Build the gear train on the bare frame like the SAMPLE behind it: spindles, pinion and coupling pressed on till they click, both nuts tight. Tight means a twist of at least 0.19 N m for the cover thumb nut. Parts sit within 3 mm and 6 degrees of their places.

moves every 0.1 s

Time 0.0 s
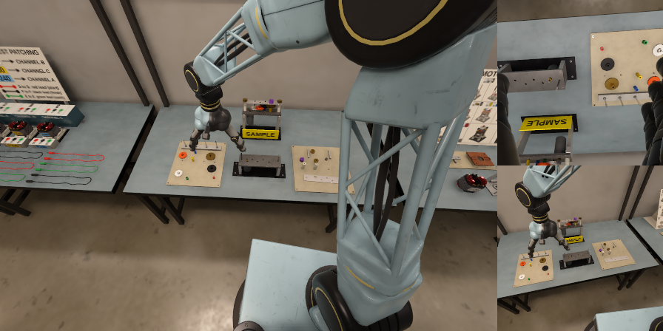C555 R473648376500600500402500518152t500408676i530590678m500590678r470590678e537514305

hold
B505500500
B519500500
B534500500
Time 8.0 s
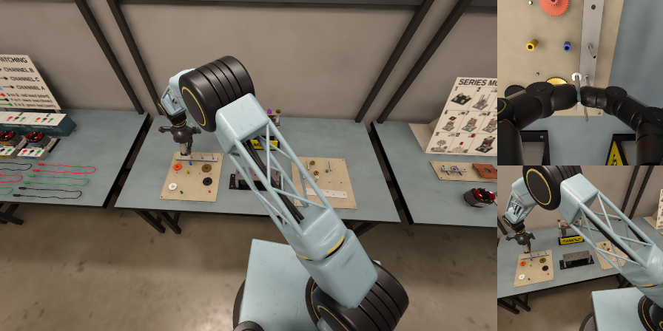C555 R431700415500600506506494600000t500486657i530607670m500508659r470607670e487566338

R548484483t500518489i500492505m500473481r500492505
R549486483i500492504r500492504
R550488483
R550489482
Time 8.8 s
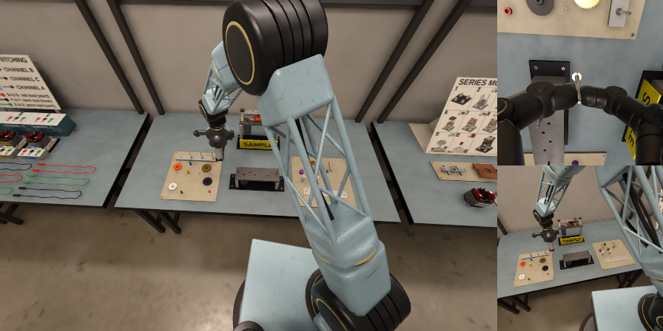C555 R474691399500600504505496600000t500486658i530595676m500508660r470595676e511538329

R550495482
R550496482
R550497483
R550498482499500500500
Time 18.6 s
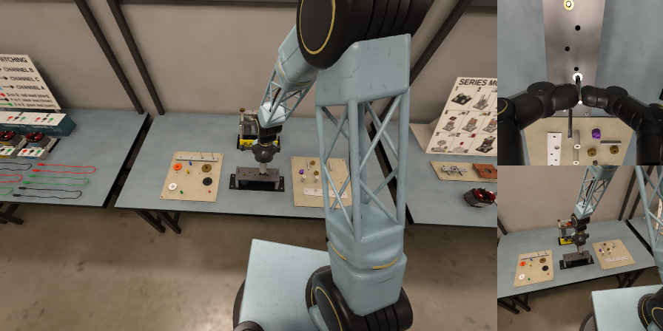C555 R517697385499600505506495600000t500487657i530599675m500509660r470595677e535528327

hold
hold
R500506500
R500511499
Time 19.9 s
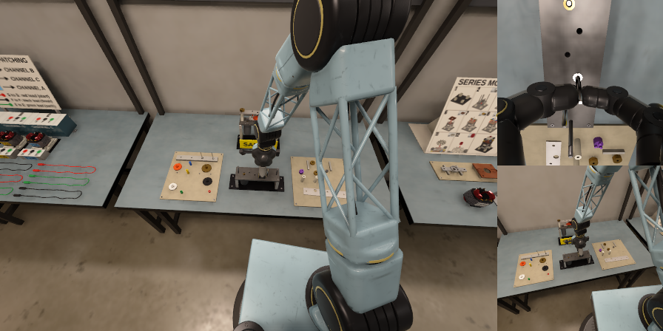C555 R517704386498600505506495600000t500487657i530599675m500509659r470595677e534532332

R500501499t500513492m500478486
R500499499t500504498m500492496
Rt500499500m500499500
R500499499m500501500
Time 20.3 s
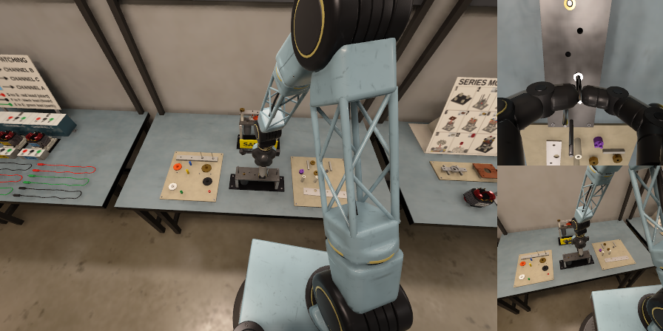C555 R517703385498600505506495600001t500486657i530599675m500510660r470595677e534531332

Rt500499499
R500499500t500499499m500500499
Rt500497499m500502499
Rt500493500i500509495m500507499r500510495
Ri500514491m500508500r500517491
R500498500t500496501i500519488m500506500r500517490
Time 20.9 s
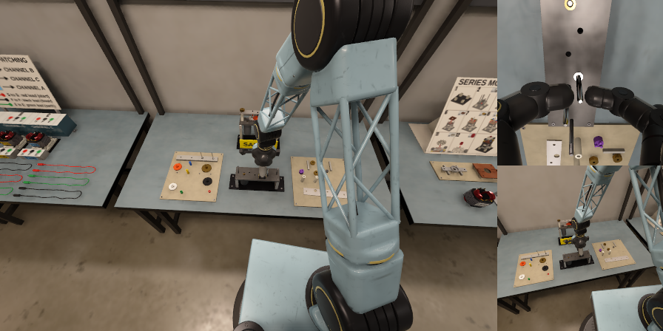C555 R517703385498600505506495600013t500480657i530605672m500516659r470603673e534531331

R500490500t500499501i500517488m500502501r500514490
R497481500t500501501i500513490r500510493
R484477502r500512490
R469479505i500504497m500499500
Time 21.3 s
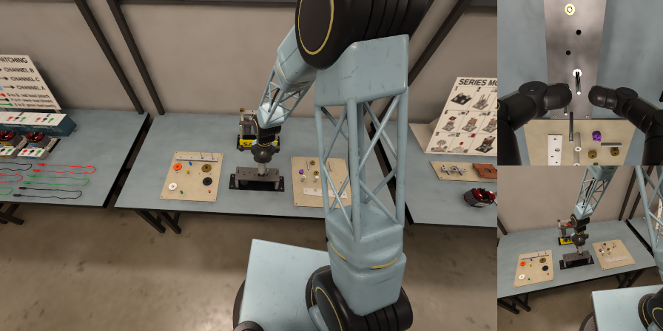C555 R514696386498600505506495600016t500479658i530621660m500519660r470619662e534528327

R457488508500500499500r500506495
R451495512
R450500514
R451502516i500501499
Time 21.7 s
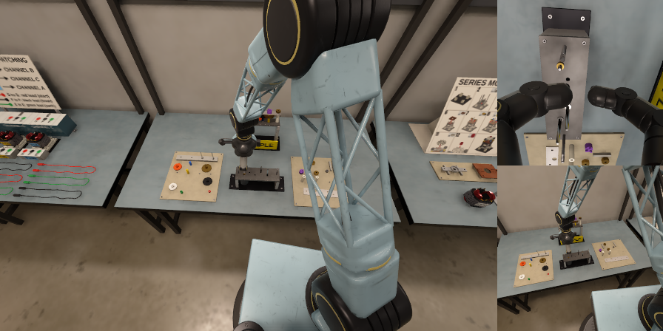C555 R494693390499600505506495600015t500480658i530624657m500518660r470625657e523530325

R452504518
R452505519
R453507521
R454508523501500500500
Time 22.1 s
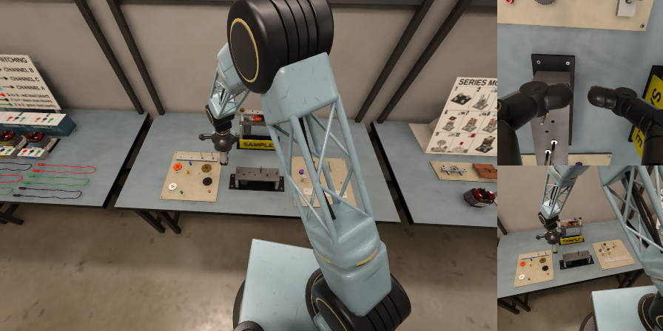C555 R473695399499600505506495600015t500480658i530625657m500518660r470625657e511539330

R455509524
R456510525
R458512526
R459514526501500500500
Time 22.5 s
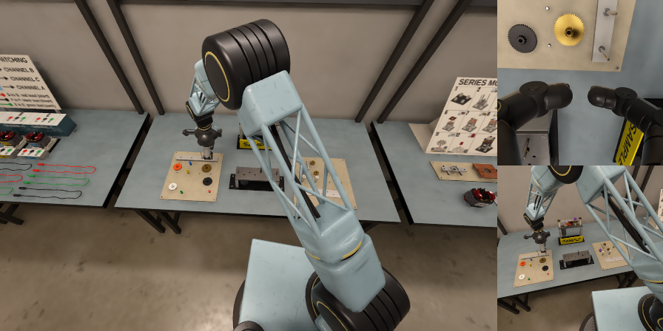C555 R454700410500600505506495600015t500480658i530625657m500518660r470625657e499551336

R461518527
R465521526
R477522518
R489520509
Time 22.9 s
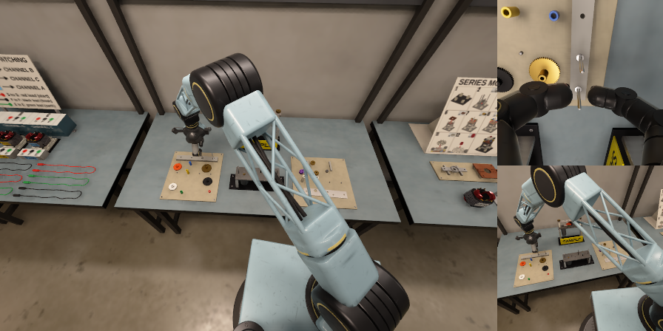C555 R439708420501600504506496600015t500480658i530625657m500518660r470625657e491568342

R497512503
hold
hold
hold
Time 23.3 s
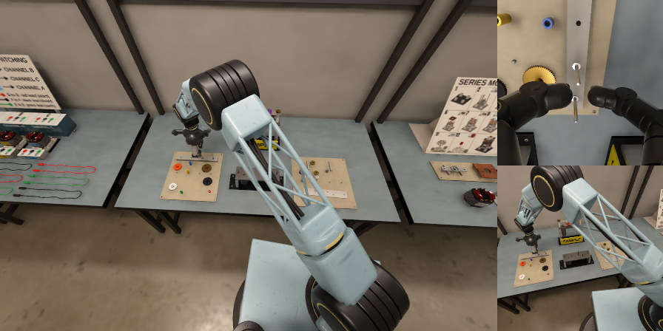C555 R438711421500600505506495600015t500480658i530625657m500518660r470625657e490570343

hold
R501500500
hold
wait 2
R501509500
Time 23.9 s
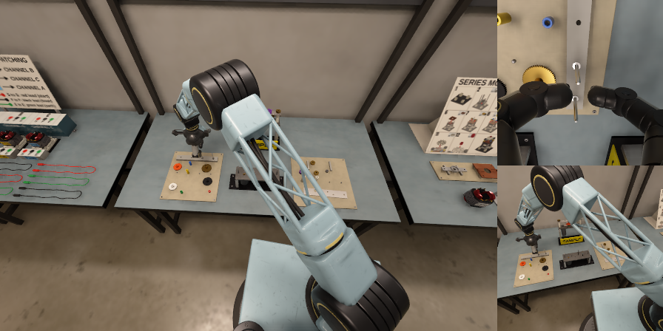C555 R438712421500600506506494600015t500480658i530625657m500518660r470625657e490570343

R501518500499500500500
R500520500
R500516500t500502500m500498500
R500510499t500505500m500495500
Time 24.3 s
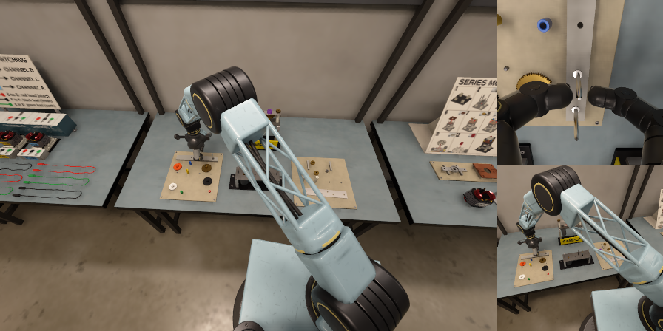C555 R439720421500600504506496600014t500481658i530625657m500517660r470625657e489575345

R500505500
R500501500t500504500m500495500
Rt500504500m500495500
Rt500504500m500495500
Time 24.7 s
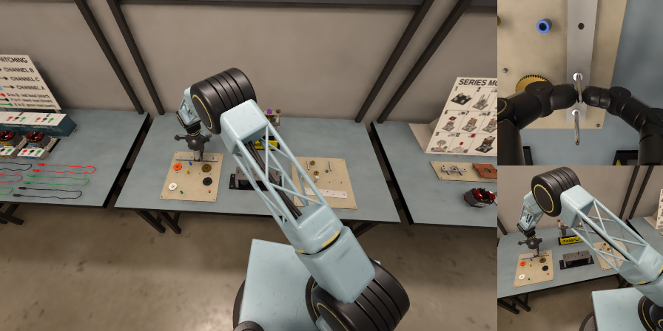C555 R438720421500600505506495600004t500485658i530625657m500512661r470625657e488576345

Rt500499500m500499500
R501498500t500505496i500497503m500489493r500498502
R503489499t500512491i500493506m500479485r500495504
R508479496t500518487m500473479r500491507
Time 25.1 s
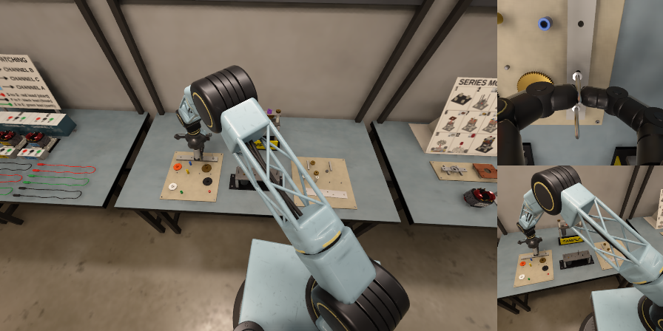C555 R439719420500600505506495600000t500486657i530622659m500509659r470623659e489574345

R521474489t500516489i500492506m500475482r500492507
R534473482t500517490i500492506m500474482r500492506
R541475478i500492506r500492506
R543478476t500517489i500492505r500492505
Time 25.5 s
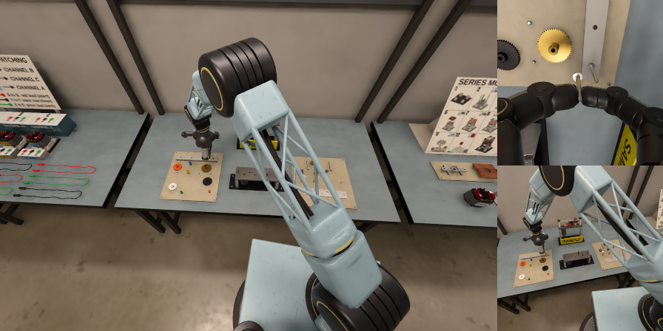C555 R454706412499600505506495600000t500487657i530612667m500509659r470612668e497559340

R545480476i500492505m500473481r500492505
R545481476i500492505r500492505
R546482476i500492505r500492505
R546484476i500492504
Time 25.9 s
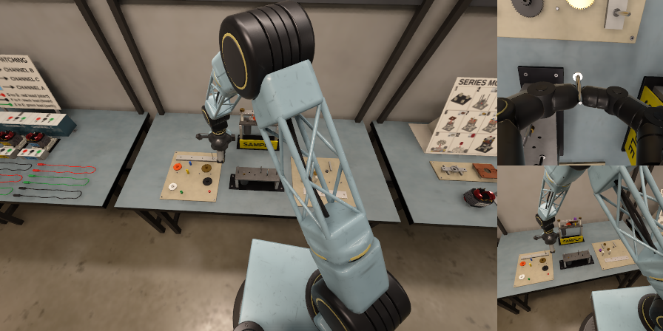C555 R474698402499600506506495600000t500487657i530602673m500509659r470602673e508543333

R546485476
R546486475
R546487475i500496502
R546489475
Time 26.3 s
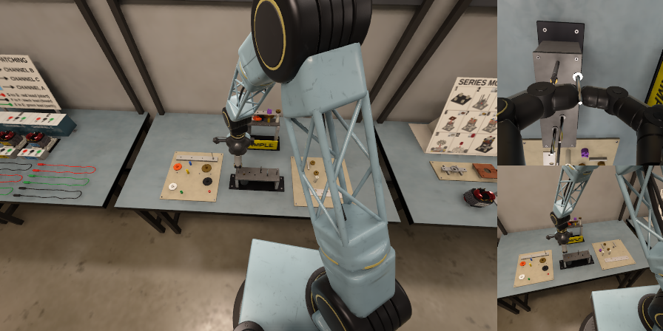C555 R494693391499600505506495600000t500487657i530597675m500509659r470600675e520531326

R546494476
R544501477
R531511484
R515517492
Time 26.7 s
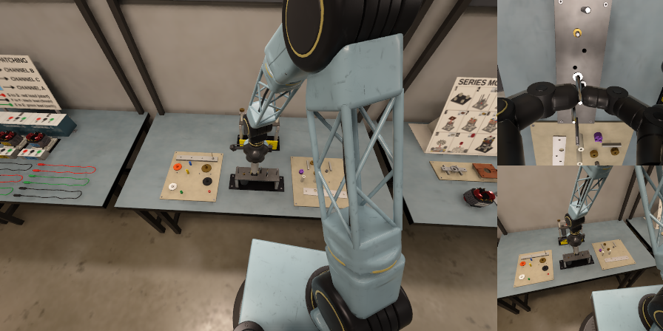C555 R509695383499600505506495600000t500487657i530595676m500509659r470600675e529526323

R504513497
hold
hold
hold
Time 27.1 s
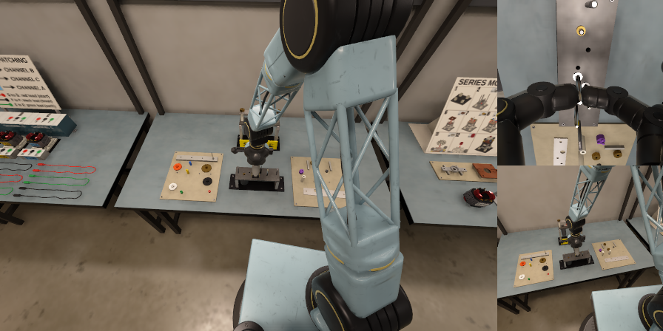C555 R510697382500600505506495600000t500487657i530595677m500509659r470600675e529528325

hold
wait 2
R500500500
hold
hold
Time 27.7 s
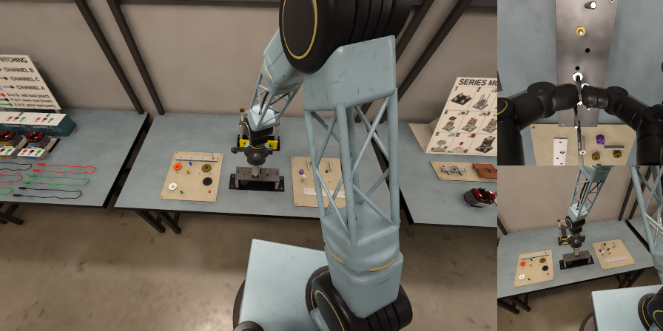C555 R510697382500600505506495600000t500487657i530595677m500509659r470600675e529528325

R500506500501500500500
R499511500502500500500
R499512500
R500509500
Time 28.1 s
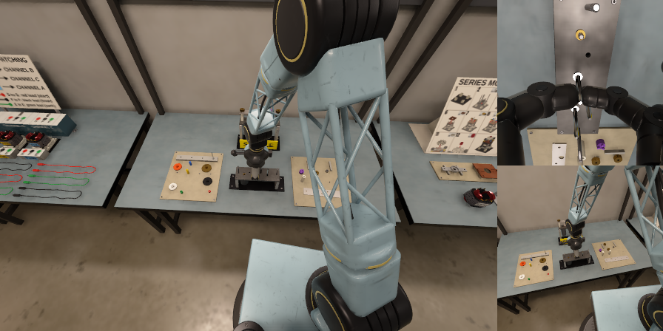C555 R510701382500600506506494600000t500487657i530595677m500509659r470600675e528530327

R501507500
R501507500
R500509500
R500510500
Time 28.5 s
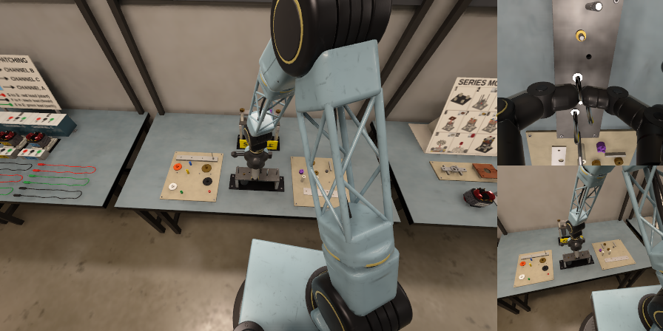C555 R509704383500600506506494600000t500487657i530595677m500510659r470600675e527531329

hold
R500505500
hold
hold
R501502500
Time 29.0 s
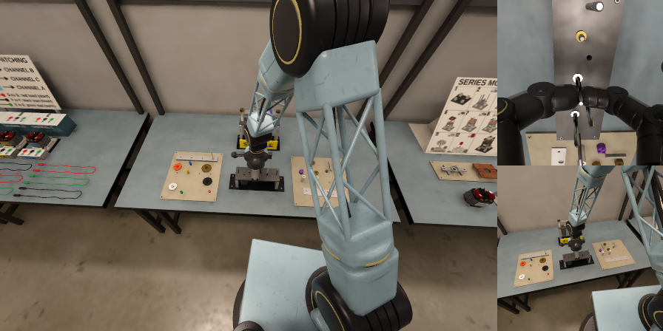C555 R509704383500600506506494600000t500487656i530595677m500509658r470600675e527532329

R501500500t500512493m500479487
R501499500t500504498m500492497
R501498500t500499500m500499500
Rm500500499
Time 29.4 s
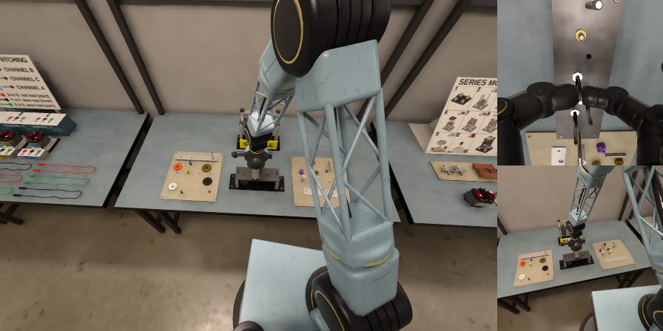C555 R510703382500600506506494600000t500486657i530595677m500510660r470600675e527531329

Rm500500499
Rt500500499m500500499
Rt500498499m500502499
R500499500t500494500i500510495m500506500r500508495
R500493500t500493500i500517491m500508500r500514491
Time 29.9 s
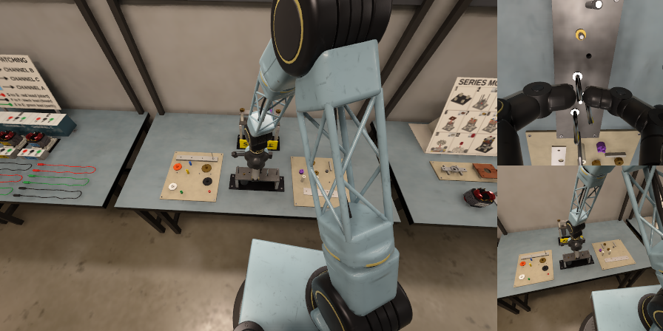C555 R510703382500600506506494600009t500482656i530599675m500514659r470603673e527531329

R500484500t500495501i500523486m500506501r500519487
R492477501t500498501i500519487m500502501
R479475505t500500501r500512491
R467480510i500508493r500507494
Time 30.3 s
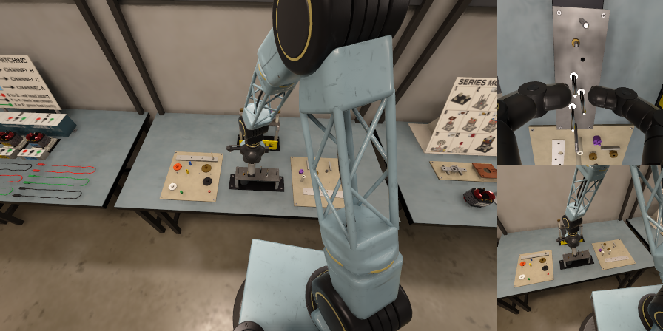C555 R504693384500600507506493600016t500479657i530620661m500518660r470621660e527527323

R459488515
R456496520499500500500r500503498
R455501523i500502498
R457504525
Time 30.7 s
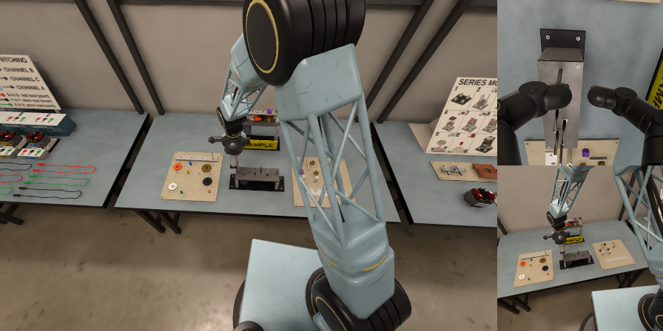C555 R485692393500600505506495600015t500479658i530624657m500518660r470625657e518531324

R459505526
R461508528
R462510530r500501499
R464513531500500500500
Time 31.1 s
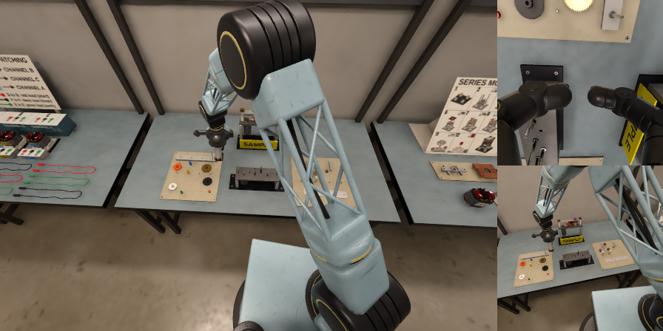C555 R468695406500600505506495600015t500479658i530625657m500518660r470623658e508542331

R465516531
R468521530r500502498
R473526529
R482528521
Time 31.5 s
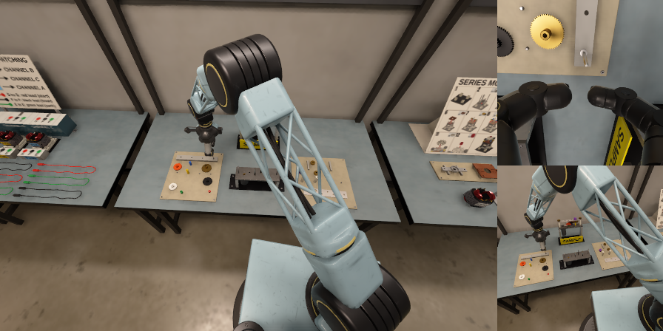C555 R455705418501600504506496600015t500479658i530625657m500518660r470623659e499557340

R492526511
R498517503
hold
hold
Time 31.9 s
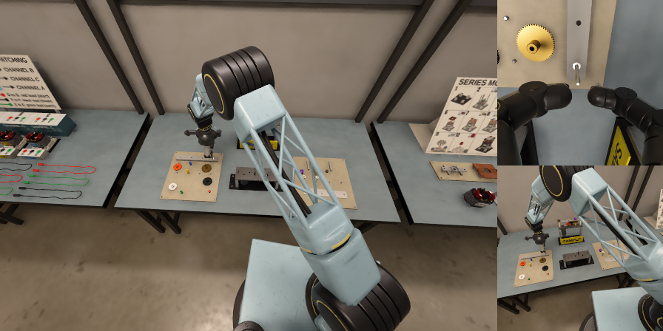C555 R453711420500600505506495600015t500479658i530625657m500518660r470623659e497564344

hold
hold
R501510500
R501519500
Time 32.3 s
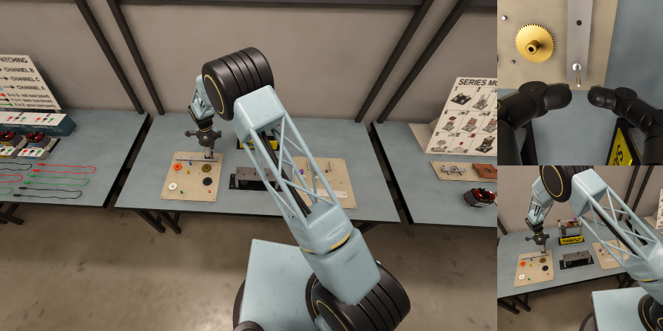C555 R453714420500600505506495600015t500479658i530625657m500518660r470623659e496565344

R500521500
R500515500t500502500m500498500r500502498
R501510499t500505500m500495500
R501505500
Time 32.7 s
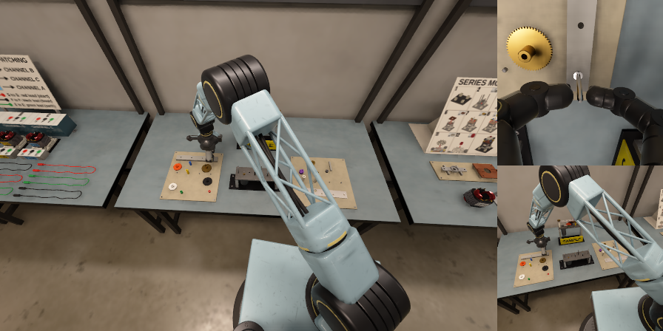C555 R453720420500600505506495600010t500482658i530625657m500515660r470622659e495569346

Rt500504500m500495500
Rt500504500m500495500
Rm500495500
R500500500t500504500m500495500
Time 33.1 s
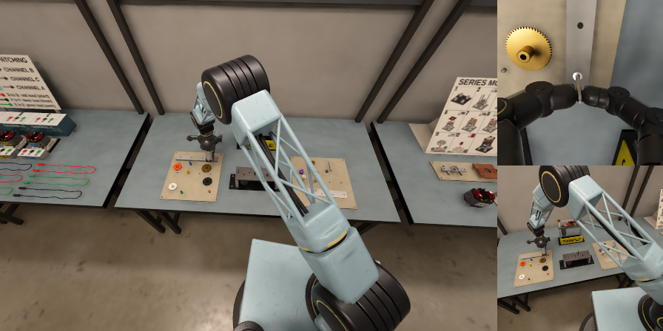C555 R453720420500600505506495600003t500485658i530625657m500511661r470622659e495569346

R500498500t500504497i500497503m500491495r500501499
R501490498t500510493i500493506m500482488r500497502
R503480496t500515489i500493506m500475481r500494505
R511472487i500492506r500492506
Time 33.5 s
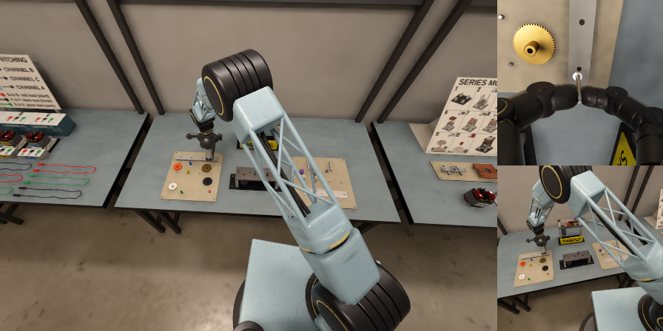C555 R454715418500600505506495600000t500487657i530619662m500509659r470615665e496566345

R520469478t500516490i500492506m500474482r500494504
R525468473i500492506m500473481r500495503
R528469472t500517489i500492505m500472480r500499501
R530471472i500492505r500502499
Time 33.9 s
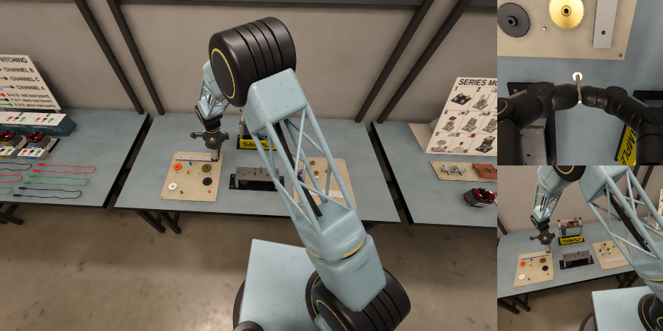C555 R466701407500600506506494600000t500487657i530609669m500509660r470605672e503549336

R532471472i500492505
R533472473499500500500i500492505
R534474475i500492505
R537476476
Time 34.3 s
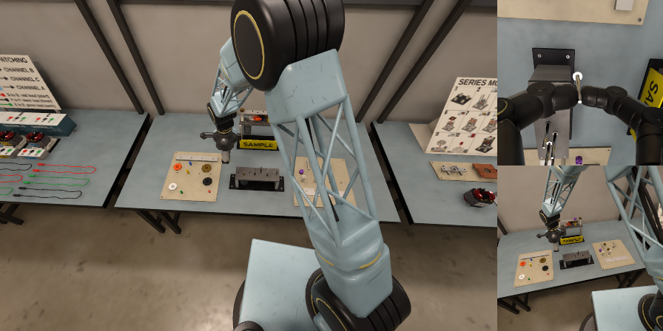C555 R480690396499600506506494600000t500487657i530600674m500509660r470608670e514534326

R539478478
R542484480
R543494482
R537512488
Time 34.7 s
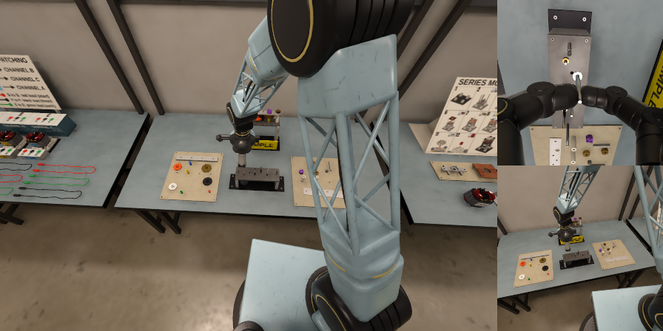C555 R496684388499600506506494600000t500487657i530598676m500509660r470608670e525525319

R527527494
R515532498
R506525499
R501513499
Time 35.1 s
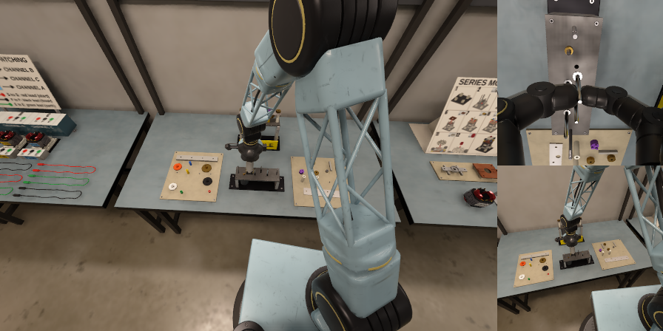C555 R504697386500600505506495600000t500487657i530598676m500509660r470608670e526529325

hold
hold
hold
R500506500
R500511500501500500500
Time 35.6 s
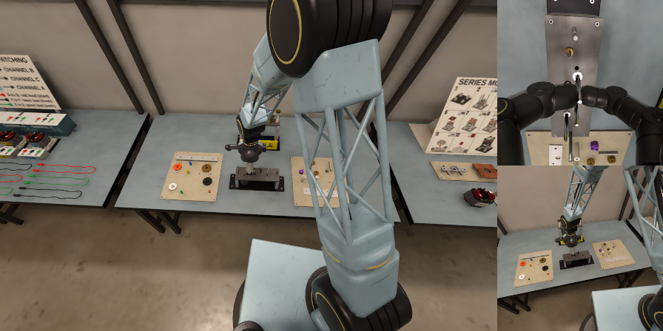C555 R503698386500600505506495600000t500487657i530598676m500509660r470608670e525530327

R500511500
R500508500
R501508499500500501500
R500508500
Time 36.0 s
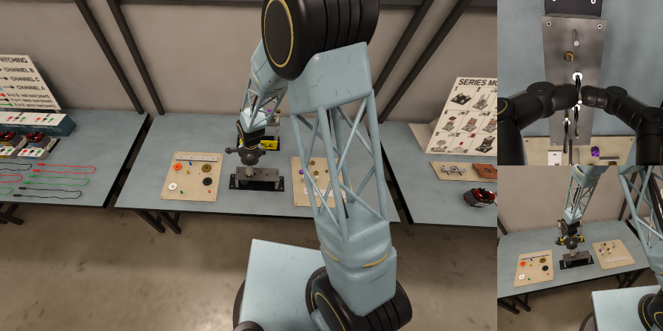C555 R503702386499600506506494600000t500487657i530598676m500509660r470608670e524532329

R500508500
R500509500
R500508500
hold
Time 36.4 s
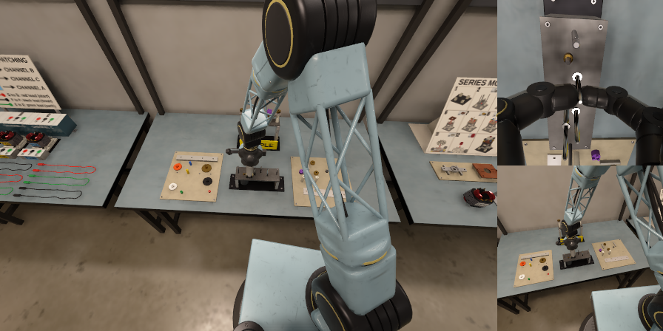C555 R503704386499600506506494600000t500487657i530598676m500509659r470608670e524533330

hold
R500503500
R500500499t500513492i500500499m500478486
R500499499t500505498i500500499m500492496
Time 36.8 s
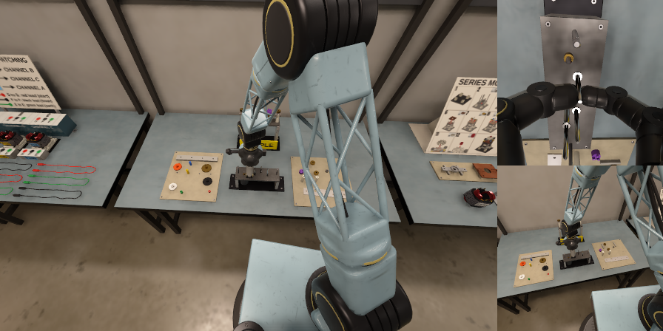C555 R503703386499600506506494600000t500487657i530597676m500509660r470608670e524533330

R500498499t500499500i500501500m500499500
Ri500501500m500501500
Rt500499499
R500499500t500499499m500500499
Rt500497499m500502499
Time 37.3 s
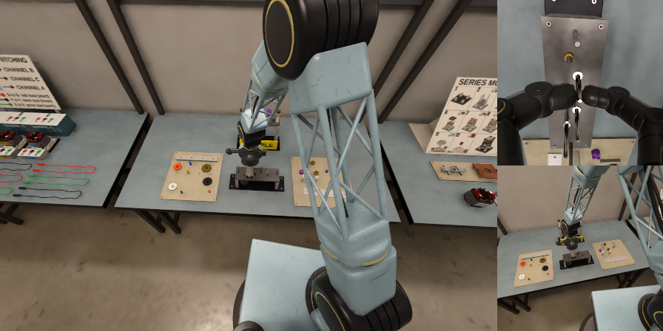C555 R503703386499600506506494600004t500485657i530598675m500511661r470608670e524533330

Rt500493500i500509495m500507499r500505496
R500494500t500493500i500515491m500508499r500508494
R500484500t500496501i500516490m500506500r500508494
R490478498t500499501i500514490m500502501r500511491
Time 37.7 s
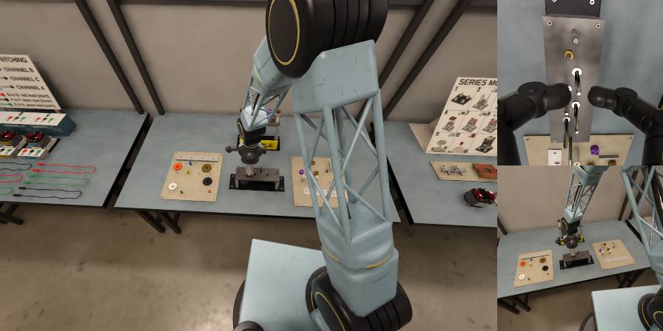C555 R503698386499600506506494600017t500479657i530612667m500518660r470615665e525531327

R474479494t500502501i500512491r500509492
R460485492i500510492m500499500r500508493
R452493490i500507494
R449499490
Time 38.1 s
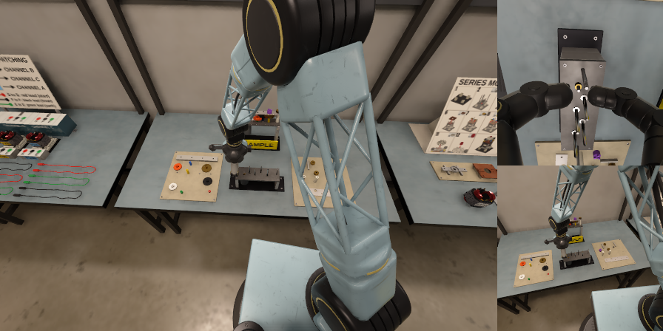C555 R485693382499600506506494600014t500480658i530623658m500518660r470624657e518528321

R448503489500500499500
R448506489i500502498
R448508490
R449509490i500503497
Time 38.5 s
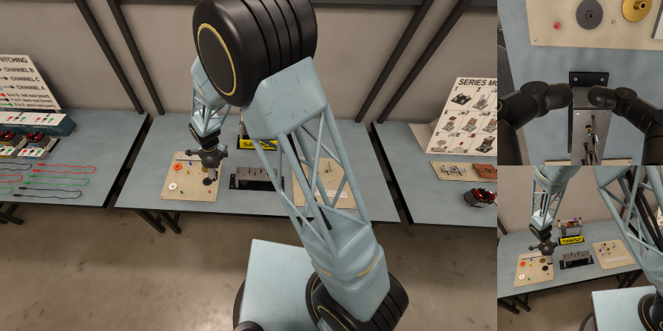C555 R462696378500600506506494600014t500480658i530622659m500518660r470624657e503533317

R449510490
R450512489
R451515489
R451517490
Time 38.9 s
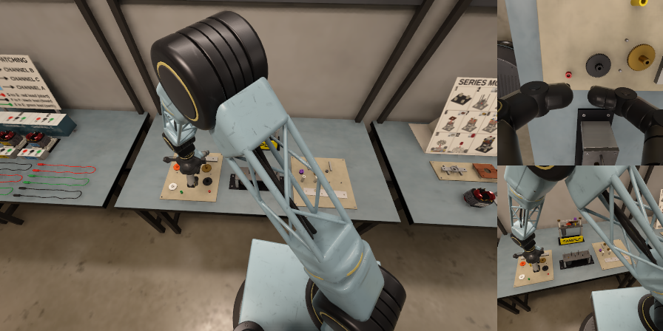C555 R440702373501600506506494600014t500480658i530622659m500518660r470624657e490541315

R452519490501500500500
R454523490
R458529491
R470530494
